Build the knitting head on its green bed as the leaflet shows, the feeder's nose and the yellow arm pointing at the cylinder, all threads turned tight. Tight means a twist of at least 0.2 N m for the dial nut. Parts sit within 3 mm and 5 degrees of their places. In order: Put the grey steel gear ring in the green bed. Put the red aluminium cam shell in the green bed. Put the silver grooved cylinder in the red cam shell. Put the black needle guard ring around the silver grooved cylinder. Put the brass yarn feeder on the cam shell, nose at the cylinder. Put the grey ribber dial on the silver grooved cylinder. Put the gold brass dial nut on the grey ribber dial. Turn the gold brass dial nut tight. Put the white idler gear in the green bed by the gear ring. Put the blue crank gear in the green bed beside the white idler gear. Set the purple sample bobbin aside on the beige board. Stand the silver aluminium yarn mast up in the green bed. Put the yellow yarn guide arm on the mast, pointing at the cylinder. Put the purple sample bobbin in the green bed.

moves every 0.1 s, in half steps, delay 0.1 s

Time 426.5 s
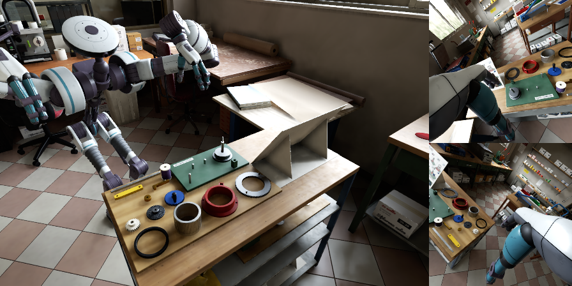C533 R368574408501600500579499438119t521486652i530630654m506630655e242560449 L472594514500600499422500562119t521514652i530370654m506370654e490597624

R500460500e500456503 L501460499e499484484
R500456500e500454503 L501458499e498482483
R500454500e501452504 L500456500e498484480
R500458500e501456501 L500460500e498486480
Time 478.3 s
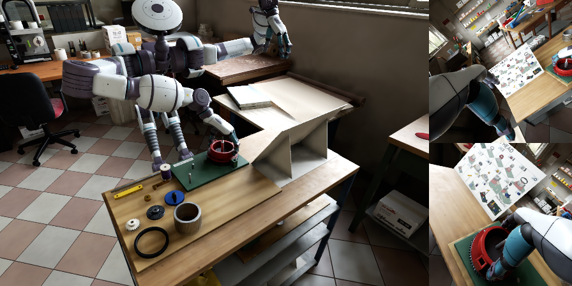C533 R509665487500600498589499454109t522491653i530620655m506620654e382574461 L575579577500600500451500587119t521514652i530370654m506370654e570594691

hold
hold
R498498499
R498498499500498500500t501527503i498480502m501487500
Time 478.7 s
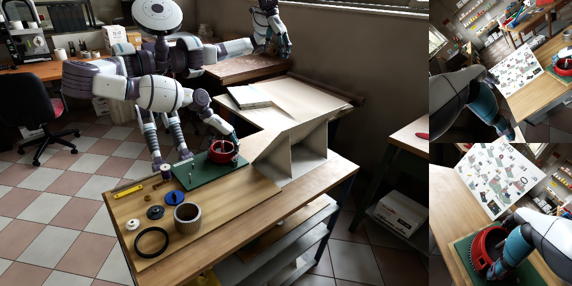C533 R509665487500600499589499454109t521492653i530621655m506621654e381574460 L575579577500600500451500587119t521514652i530370654m506370654e570594691

R498498499500496500500
R497498501500494500500
R499498502500494500500
R499498502500494500500
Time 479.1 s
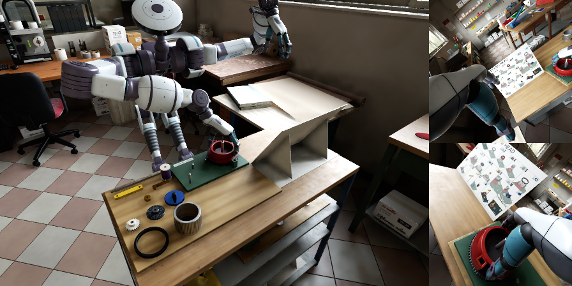C533 R509665486500600498590499457109t522491653i530621655m506620654e381575460 L575579577500600499451500587119t521514652i530370654m506370654e570594691

R499500502500492500500
R499500502500492500500
R500500500500492500500
R500498500500492500500
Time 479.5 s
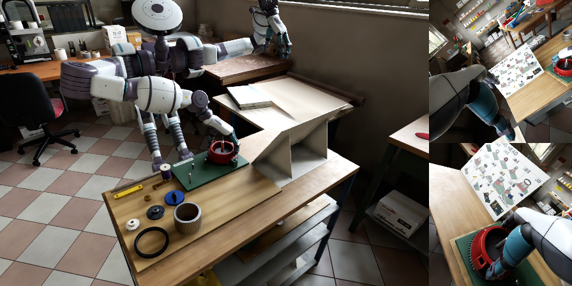C533 R509666487501600498592499462109t523491653i529620655m506620654e380575460 L575579577500600499451500587119t521514652i530370654m506370654e570594691

R500498500500492500500
R499496502500498500500
R499498502500502500500
R499498502500506500500t498526503i499479502
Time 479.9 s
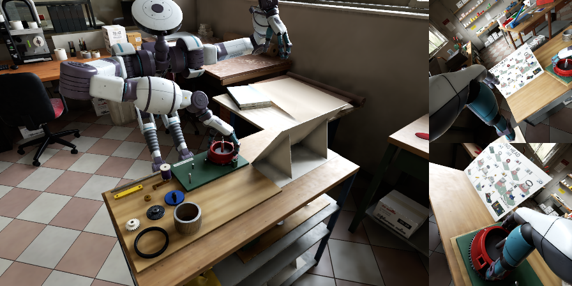C533 R509666487501600498593499463109t523491653i529620655m506620654e380575460 L575579577500600499451500587119t521514652i530370654m506370654e570594691

R500500500500506500500
R500500500500506500500
R500500500500506500500
R500500500500508500500
